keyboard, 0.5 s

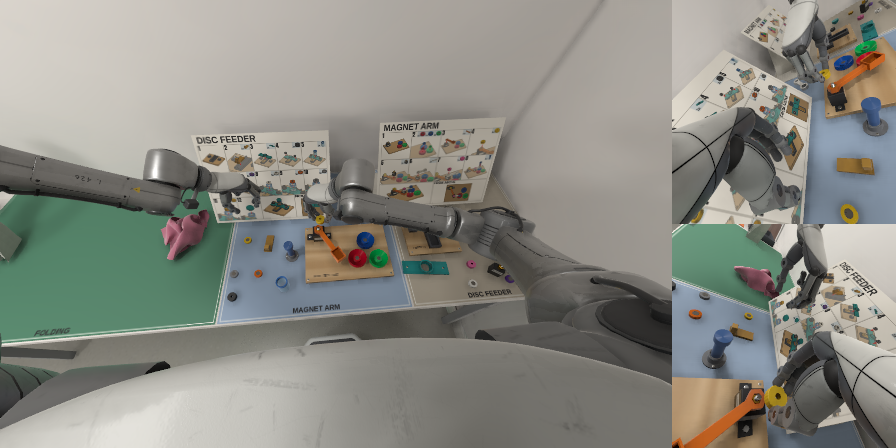R -52 584 404, 1 100 0, -89 0 45, 21, tips 14 26 134, 26 64 136, 7 62 135, -11 47 60. L -282 562 427, 1 100 0, -81 1 -58, 41, tips 14 -22 134, 25 -79 136, 7 -80 135, -11 -43 71. Base. Head -5 57. Camera 694, 0 84 54, 100 0 0

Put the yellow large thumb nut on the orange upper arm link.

R> a2 f3 s1 q1 x15 thumb -1 -6 2 index 1 3 0 middle 0 3 2 L> x1
